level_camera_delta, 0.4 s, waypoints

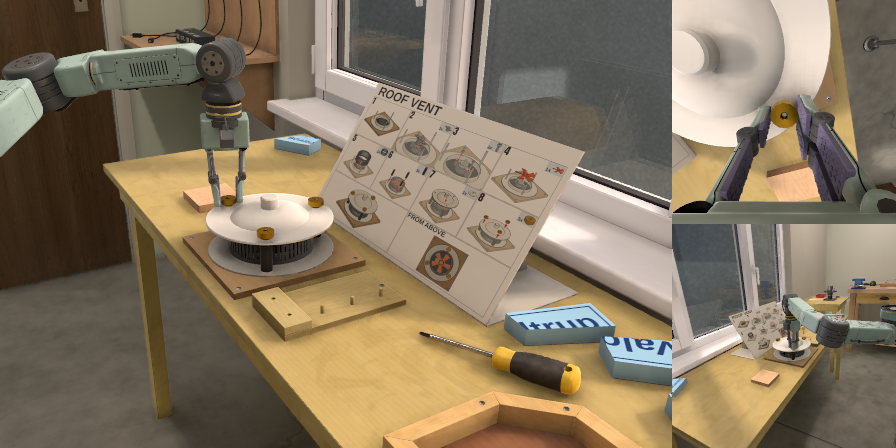R -196 466 1199, 0 100 0, -98 0 -19, 28. Base. Camera 568, 0 40 92, 100 -1 0

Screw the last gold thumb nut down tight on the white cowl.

R501500500500598500488 B500500500
